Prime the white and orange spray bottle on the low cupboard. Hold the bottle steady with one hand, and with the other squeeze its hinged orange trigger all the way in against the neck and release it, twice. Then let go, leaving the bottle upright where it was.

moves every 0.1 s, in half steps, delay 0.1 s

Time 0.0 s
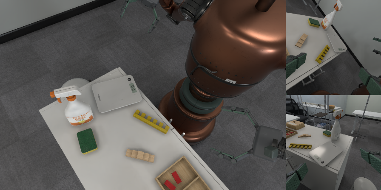C559 R505651434458544420409472532138e572693517 L578652308426548547526457586138e689678296

hold
R494498495500498500500 L491502506498498499500
R482496484501496498460 L476504512497496500467
R456492465501488496460 L443510527493490500500
R428490442502482491460 L405516542488482499500
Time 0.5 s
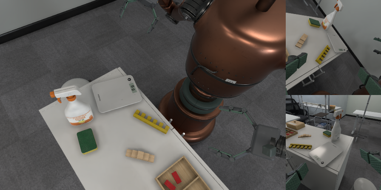C559 R503650433460544420409473531134e570692517 L577652310425549545525458587131e689678296

R406486426502476491460 L375522555484478498500
R396484416501472488463 L361526561482474497500e401486482
R395482413503472490500 L359526560481474499500e386484486
R396482411503472490500 L359526560481472499500e376482493
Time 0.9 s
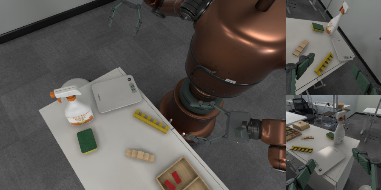C559 R488648421475547416404478517100e546685519 L556656318421553531513465593105e678676293

R396484411503474490500 L359526560481474499500
R396484411500474490500 L359526560481474499500
R398486410500474490500 L359528557482474497500
R397486407500474490500 L357530556482472497500
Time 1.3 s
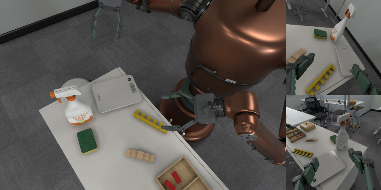C559 R471646406492550414401485500086e520674512 L533661328419557514499475597105e657673293

R398486405502474491500 L357532553481472499500
R400486407502474491500 L357532553481472499500
R402490403502474491500 L357534549481472499500
R405492403501474488500e404434385 L357536546481474499500
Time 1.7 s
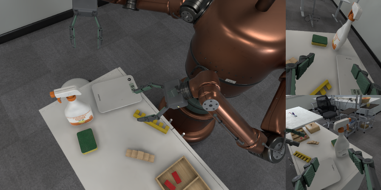C559 R454644390510551414402491484086e500663498 L509666337419559495483485597105e632668299

R412496400501474488500e412434376 L360540541481474499500
R419498401500476490500e424430377 L367542536482476497500e381438574
R432502403500478493500e438430385 L377542529484478498500e394410563
R448506412501484496500 L394540516488482499500e412398549
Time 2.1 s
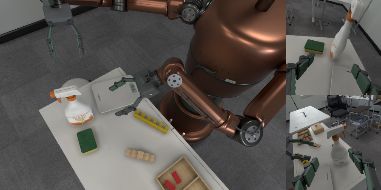C559 R439644374527551418405499468086e484651478 L485673344422559478469496595105e610662312

R467510426500490497500 L415538504492488501500e434416543
R485512442 L439530495e457442531
R498512462 L463520493e477466518
L484510495
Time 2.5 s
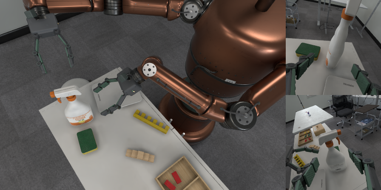C559 R434646362534550420408501462086e478645462 L471679345424557469463500593105e597647320

L495504496500500500500
hold
hold
hold
hold
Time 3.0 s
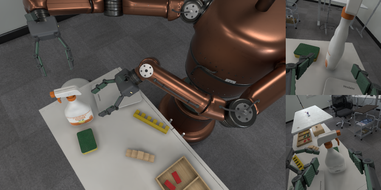C559 R434646361533550420407500462086e478646461 L470680345424557469463500593105e596645321

hold
R503498500 L503498500
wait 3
R502500497 L491508496e494488505
R506502492 L478520489e487480511
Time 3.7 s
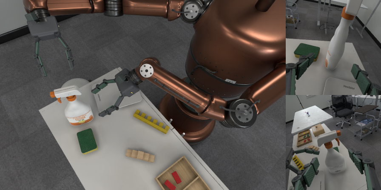C559 R434646360533550420407500462086e478646461 L470680345424557469463500593105e596645320

R510508483 L457536481e479484525
R515514476 L443548476e473498540
R517518470 L434554471503500500500e467496552
R517518470 L433554470502500501473e462494562
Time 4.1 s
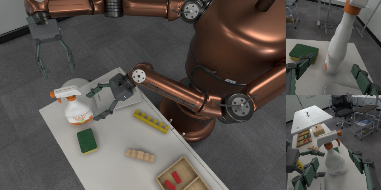C559 R436648358533550420407500462086e478647460 L463686341424557469462500593105e593643324

R517518470 L440546473
R517518470 L450538480
R517516473500502500500 L466526485e474494545
R514514478 L477518491500500500460e484490535
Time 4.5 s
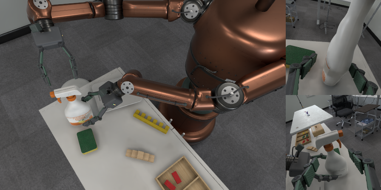C559 R438651353533550420407500462086e478649459 L453694337424558469462500593089e587643334

R511508485 L489508495e489490519
R507504490 Le496496509
hold
R502500497
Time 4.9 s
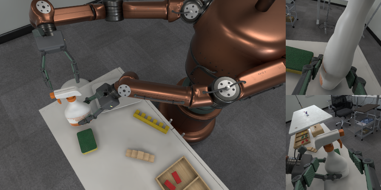C559 R440653350532550420407500463086e478651458 L450696336424558469462500593057e585641339

hold
hold
R505506489 L500500500500500500496
R509512477
R515522459500498500500
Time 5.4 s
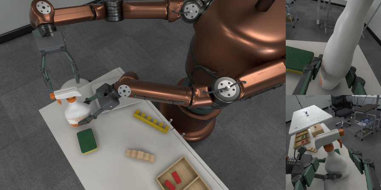C559 R440653350532550420407500463086e478651458 L450696336424558469462500593057e585641339

R519530447
R521532444
R521530448499500502488 L501500498
R516522462
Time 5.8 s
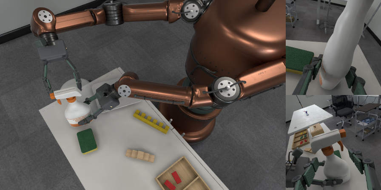C559 R442657343533550420407500462086e478654453 L450696336424558469462500593057e585641339

R512516474500500503468
hold
R506502495500500500462
R507500500 L500500500
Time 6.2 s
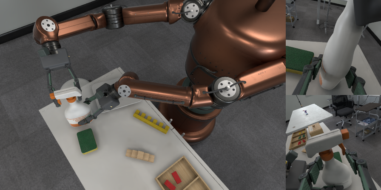C559 R444661337532550420407499462063e478656451 L450696336424558469462500593057e585641339

R508500503
R508498503
R506498502
hold
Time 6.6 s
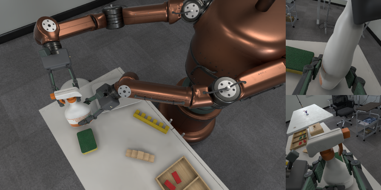C559 R446661337533550420408501462049e478656451 L450696336424558469462499593057e585641339

L502500501
hold
R501498498
hold
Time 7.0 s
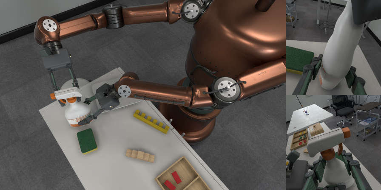C559 R446661337533550420407501462046e478656452 L450696336424557469462499593057e585641339

hold
R497498498499500504515
R495498496499500504529
R495498496
R495498496
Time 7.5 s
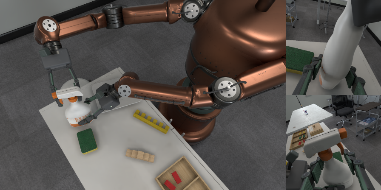C559 R445661337533550420407500462061e478656451 L451695336424557469462500593057e585641338

hold
hold
hold
hold
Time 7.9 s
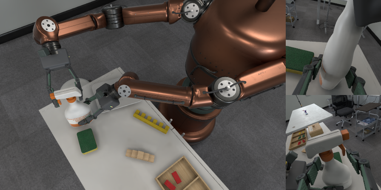C559 R445661336532550420407499462074e478656451 L450696336424558469462500593057e585641339

R503500502500500500479
R504500501500500500460
R506500502500500500460
R506498502500500500460
R506498502
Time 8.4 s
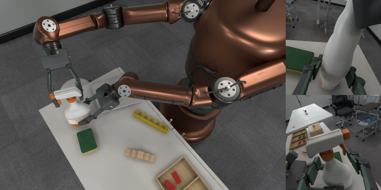C559 R445661337533550420407500462075e478656451 L450696336424558469462500593057e585641339

R506498502
hold
R506502502500498500464
R504504501
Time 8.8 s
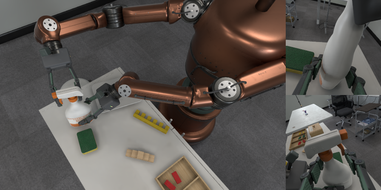C559 R446660337532550420407499462060e478656452 L451695336424558469462500593057e585641338

hold
R501500498500500500500
hold
R501498498
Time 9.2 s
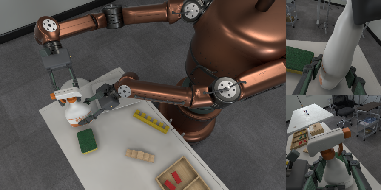C559 R446661337533550420408501462046e478656452 L450696336424558469462499593057e585641338

hold
hold
R497498498498500503515
R495498496498500503529
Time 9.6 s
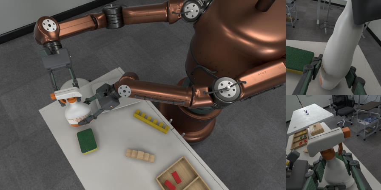C559 R446661337534550420408501462045e478656451 L450696336424557469462499593057e585641338

R494498495
R498498496
R497498498
hold
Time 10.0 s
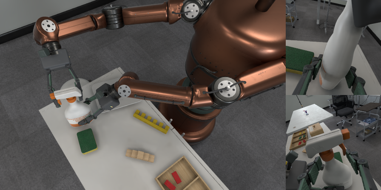C559 R445661336533550420408500462074e478656451 L450696336424558469462500593057e585641339

hold
hold
hold
R500494507500500500512 L500500500500500500540
R497490515 L500500500500500500540
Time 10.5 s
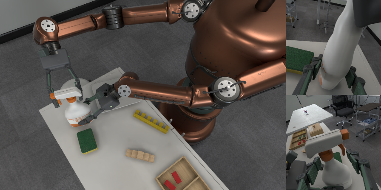C559 R445661336533550420408500462074e478656450 L450696336424558469462500593057e585641339

R489478532 L500498500500500500540
R484470545 L502498501500500500540
R476460559 L503498500500500500533
R473456570 L504498501
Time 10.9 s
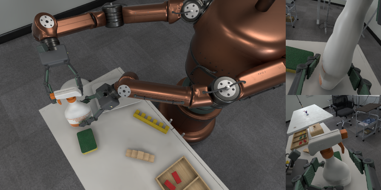C559 R443658341533550420408500462086e478654453 L450696336424558469462500593080e585641339

R469452576 L512490504
R470452578 L525478511
R472454571 L552458521
R477458562 L577438530
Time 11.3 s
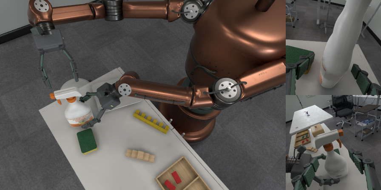C559 R438651353533550420408500462086e478649459 L452695337424558469462500593105e586641337

R483468547 L597426537
R489478532 L602424537500500500500
R495490516 L584438532
R498494506 L559456524
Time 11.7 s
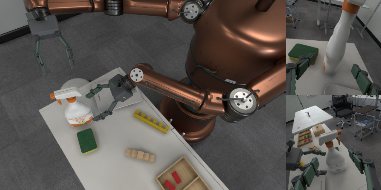C559 R435646361533550420408500462086e478645462 L463686342424557469462500593105e593635322

L531476513
hold
L504496501
hold
